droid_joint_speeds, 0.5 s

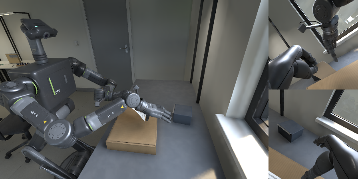R joints 69 20 -58 71 46 -57 44, 673 -51 144, 11 31 -95, 99 9 14, 96, tips 15 -12 123, 21 106 124, 4 107 126, -13 107 122, -28 105 102. L joints 51 19 -72 114 -29 -86 73, 528 5 183, 74 0 -67, -67 -1 -74, 0, tips 16 -42 124, 21 -52 125, 5 -53 124, -12 -50 121, -27 -52 109. Torso joints 288. Base. Camera 684 -626 611, -20 87 -45, 98 19 -7

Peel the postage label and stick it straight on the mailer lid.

[0.00, 0.00, 0.00, 0.00, 0.00, 0.00, 0.00, 0.00, 0.000, 0.000, 0.000, 0.000, 0.000, 0.000, 0.000, 0.000, 0.000, 0.000, 0.000, 0.000, 0.000, 0.000, 0.000, 0.00, 0.01, 0.00, 0.00, 0.00, 0.01, 0.00, 1.00, 0.000, 0.000, 0.000, 0.000, 0.003, -0.002, 0.000, 0.000, 0.000, 0.000, 0.000, 0.000, 0.000, 0.002, 0.000, 0.000, 0.000, 0.000, 0.000]
